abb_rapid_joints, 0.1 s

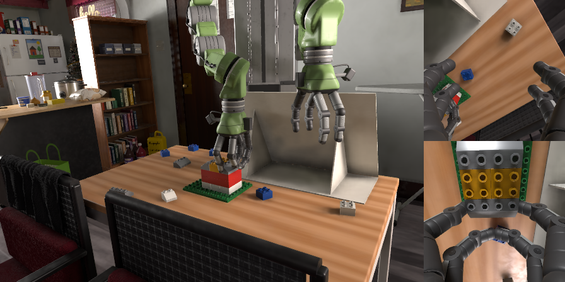R joints -35 8 28 49 148 102 16, 452 59 81, 1 -1 -100, -97 23 -1, 56, tips 19 -38 146, 18 34 145, -18 5 139, -18 -5 139. L joints 10 -10 44 71 50 -134 -104, 473 267 190, 0 0 -100, 80 60 0, 100, tips 18 58 147, 18 -58 146, -18 -57 147, -18 57 147. Torso joints 830. Base. Camera 1180 341 358, -87 -42 -25, -42 91 -6
T_ROB_R: MoveAbsJ [-34.8,8.1,27.9,48.8,147.7,102.1,16.4], vmax, fine, tool0;
T_ROB_R: g_MoveTo 56.1;
T_ROB_R: Set_thumb [18.7,-38.5,145.5];
T_ROB_R: Set_index [18.4,33.7,145.1];
T_ROB_R: Set_middle [-18.4,5.1,139.3];
T_ROB_R: Set_ring [-18.4,-5.0,139.2];
T_ROB_L: MoveAbsJ [10.1,-9.7,44.2,71.2,49.9,-134.0,-103.6], vmax, fine, tool0;
T_ROB_L: g_MoveTo 100.2;
T_ROB_L: Set_thumb [18.2,58.0,146.5];
T_ROB_L: Set_index [18.4,-58.2,146.4];
T_ROB_L: Set_middle [-18.4,-57.3,146.9];
T_ROB_L: Set_ring [-18.4,57.3,146.6];
Set_torso [830.3];
Set_base [0.0,0.0,0.0];

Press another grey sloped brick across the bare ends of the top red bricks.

T_ROB_R: MoveAbsJ [-34.2,8.3,26.9,48.3,149.3,100.8,16.3], vmax, fine, tool0;
T_ROB_R: g_MoveTo 42.2;
T_ROB_R: Set_thumb [18.7,-28.5,144.5];
T_ROB_R: Set_index [18.4,17.7,143.1];
T_ROB_R: Set_middle [-18.4,-0.9,137.3];
T_ROB_R: Set_ring [-18.4,1.0,137.2];
T_ROB_L: MoveAbsJ [10.1,-9.4,44.4,70.9,50.0,-134.3,-103.4], vmax, fine, tool0;
T_ROB_L: g_MoveTo 99.8;
T_ROB_L: Set_thumb [18.9,58.5,146.5];
T_ROB_L: Set_index [18.4,-57.9,146.4];
T_ROB_L: Set_middle [-18.4,-57.7,146.9];
T_ROB_L: Set_ring [-18.4,57.1,146.2];
Set_torso [829.1];
